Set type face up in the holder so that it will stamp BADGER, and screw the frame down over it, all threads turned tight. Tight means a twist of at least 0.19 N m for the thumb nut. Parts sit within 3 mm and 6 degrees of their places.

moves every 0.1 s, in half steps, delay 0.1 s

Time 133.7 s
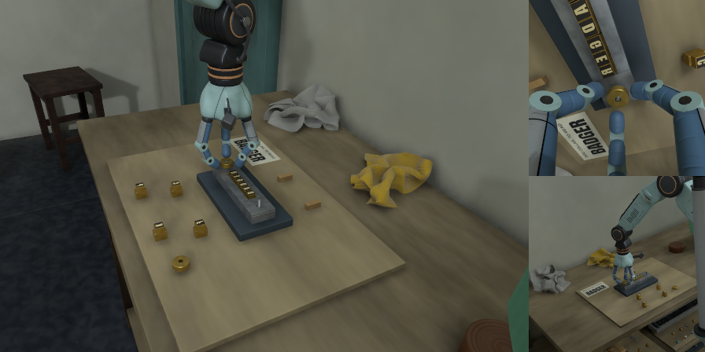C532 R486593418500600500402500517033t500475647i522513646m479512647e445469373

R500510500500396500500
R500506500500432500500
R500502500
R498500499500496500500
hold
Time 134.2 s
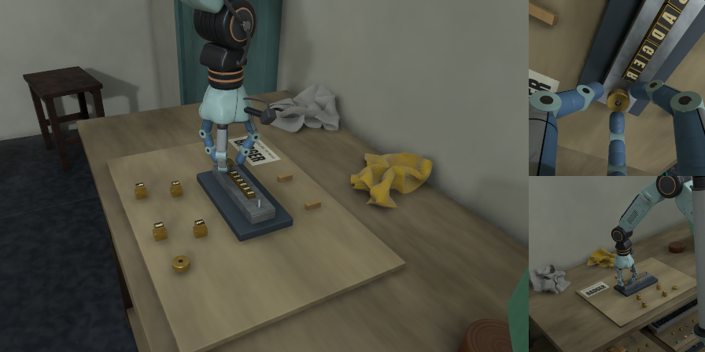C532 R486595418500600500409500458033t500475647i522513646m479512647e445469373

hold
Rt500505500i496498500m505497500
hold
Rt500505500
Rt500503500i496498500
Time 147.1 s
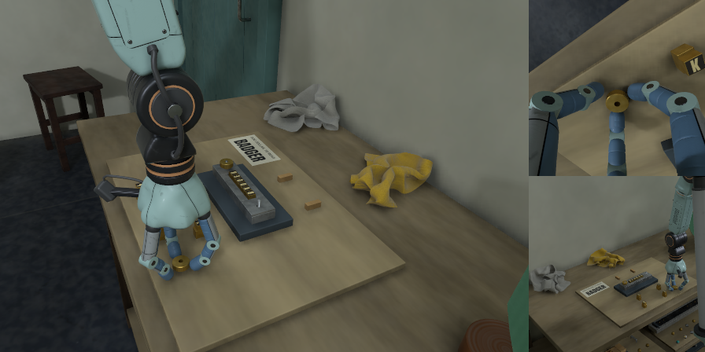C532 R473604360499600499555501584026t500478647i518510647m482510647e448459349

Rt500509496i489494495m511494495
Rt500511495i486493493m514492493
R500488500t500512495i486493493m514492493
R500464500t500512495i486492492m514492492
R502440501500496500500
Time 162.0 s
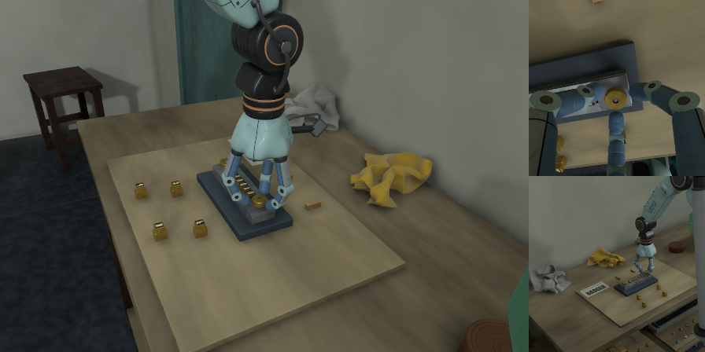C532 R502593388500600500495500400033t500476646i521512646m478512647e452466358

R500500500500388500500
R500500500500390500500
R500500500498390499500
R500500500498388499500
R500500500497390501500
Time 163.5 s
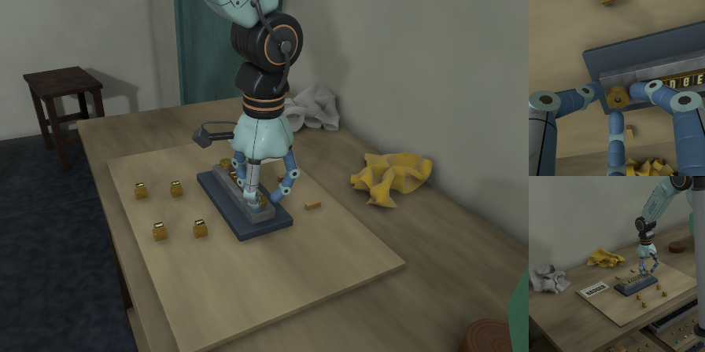C532 R502593388500600500506500600033t500475646i521512646m478512647e452466358

R500502500498390499500
R500504500497388501500
R500506500497394501500
R500506500500436500500
R500502500500478500500
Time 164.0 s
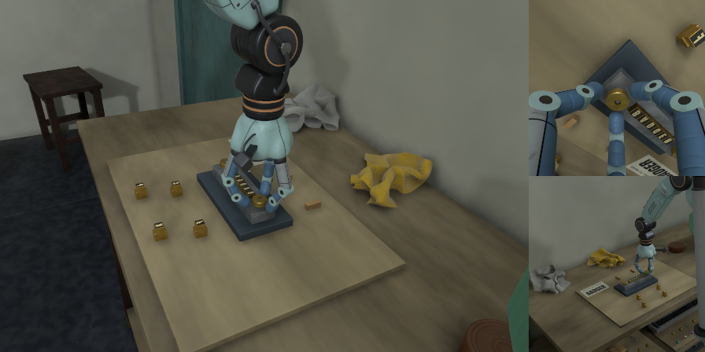C532 R502594388500600500421500561033t500475646i521512646m478512647e452467359

hold
hold
Rt500505500i497498500m505498500
hold
hold
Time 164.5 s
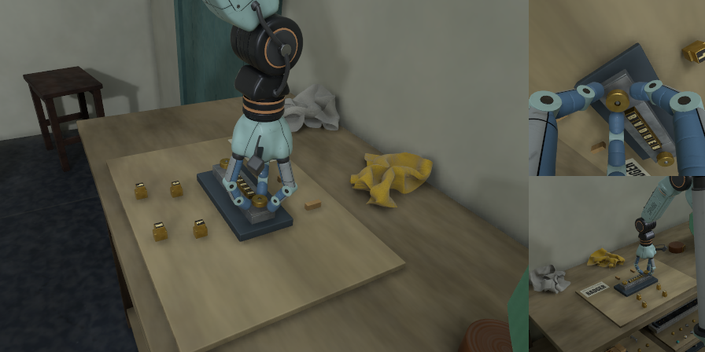C532 R502594388500600500418500558028t500479646i519511646m481511647e452467359

Rt500503500i497498500m504498500
Rm503498499
Rt500505498i494496497m508495496
Rt500507496i491495495m510494494
Rt500505498i494497497m508496496
R500498500500508500500t500505498i493497497m509495496
R500498500501546498500t500507498i491496497m510494496
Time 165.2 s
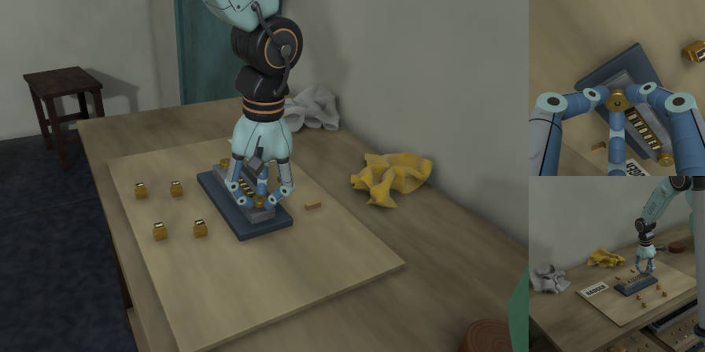C532 R502595388500600500420500560020t500483646i516509645m484510646e452467359

R500498500501588498500t500507497i491495496m510493495
R500498500502606501500
R500500500502610501500i490495496m510493495
R500500500502612501500
R500498500502612501500
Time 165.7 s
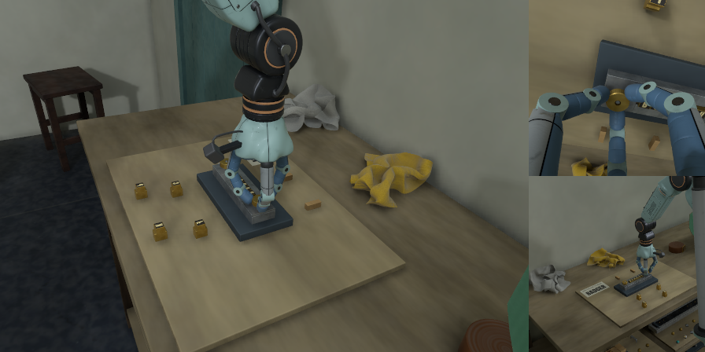C532 R501595388500600500500500600020t500483646i516508646m485509646e452467359

R500500500502612501500
R500500500501610498500i491497495m509494495
R500498500501612498500
R500500500502612501500t500506498i491497496m508494496
R503500499502612501500
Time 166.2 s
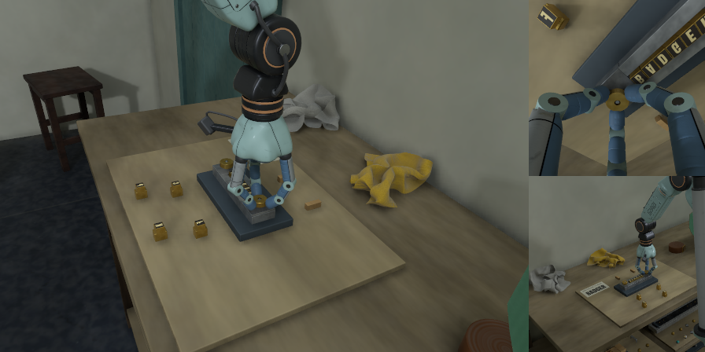C532 R501595388500600500587500550020t500483646i516509645m485509646e452467359

R503498499502610501500m509494495
R500500500501612498500t500507497m508495496
R500500500501612498500
R500500500502612501500t500506498i492498497m507496497
R501500498502610501500
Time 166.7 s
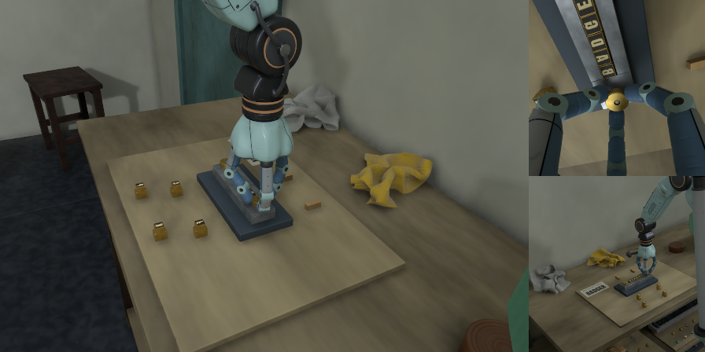C532 R501595388500600500587500451020t500482646i516508646m485509646e452467359

R501500498500612500500
R501500498501610498500i493499497
R501500498503610499500t500505498i494499498m506496497
R501500498502612501500i495499498m506497497
R501500498500610500500
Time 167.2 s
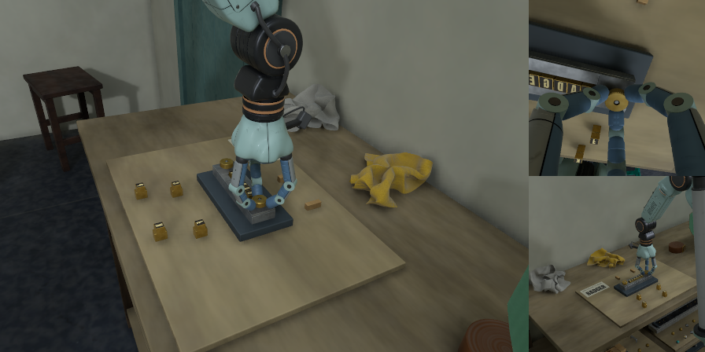C532 R501595388499600500501501400020t500482647i516509646m484508646e452467359

R500500500500608500500m506497498
R500500500500610500500i496499499
R501500498500604500500
R501500498500564500500
Rt500504498m506497497
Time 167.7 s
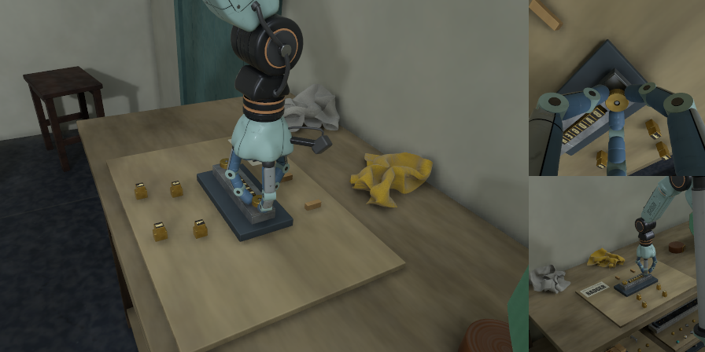C532 R502595388500600500423500436021t500482646i516509646m483509647e452467359

R500500500500504500500t500503498i497499498m505497497
Ri497500499
hold
Rt500503499i497499499m504498498
R501498498t500501500i499500500m501499500
R501496498t500499500i501500500m499501500
R500494500t500497500i503502500m497502500
R500494500500492500500t500495500i505502500m496502500
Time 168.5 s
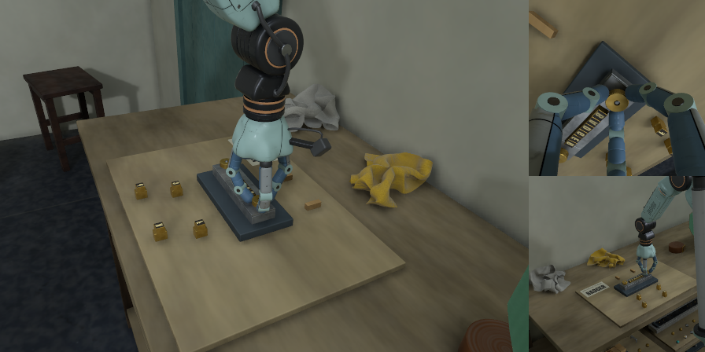C532 R502594388500600500422500438023t500481646i517510646m482510647e452467359

R498496499500454500500i503502500
R500498500500412500500t500497500i502501500m497501500
R500500500498392499500t500498500i501501500m499501500
R500500500498390499500i501501500
R500500500500390500500
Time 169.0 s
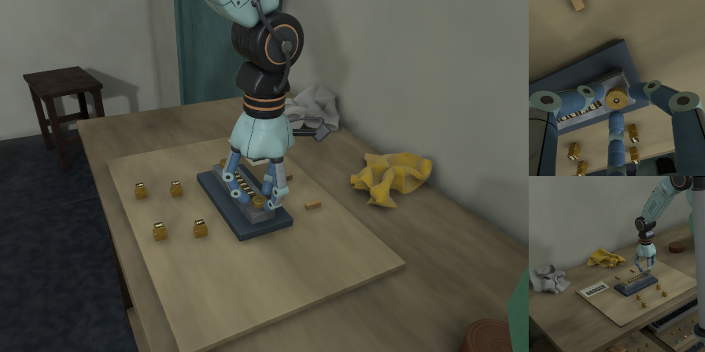C532 R502593388500600500475500403032t500476646i520512646m478512647e452466358

R500500500500388500500
R500500500498390499500i501500500
R500500500497392501500
R500500500497392501500
R500500500500390500500
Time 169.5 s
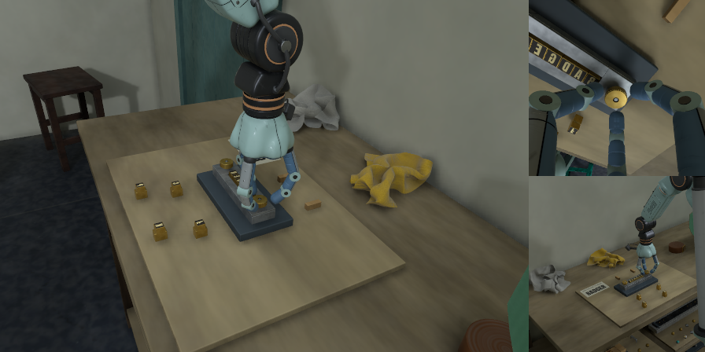C532 R502593388500600500571500429033t500475646i522512646m479512647e452466358

R500500500500388500500
R500500500498390499500
R500500500498392499500
R500500500497388501500
R500500500497388501500
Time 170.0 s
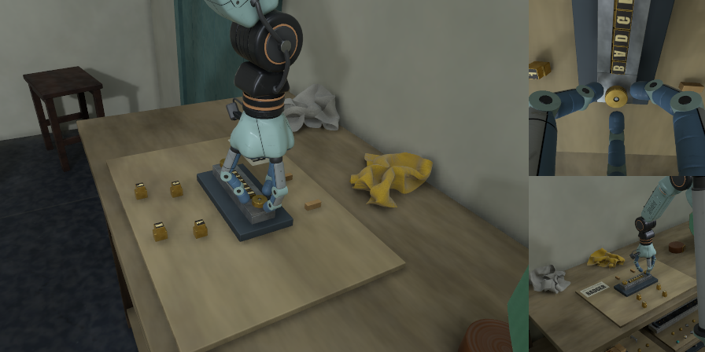C532 R502593388500600500597500526033t500475646i522512646m479512647e452466358

R500500500500390500500
R500500500500390500500
R500500500498392499500
R500500500498388499500
R500500500497390501500
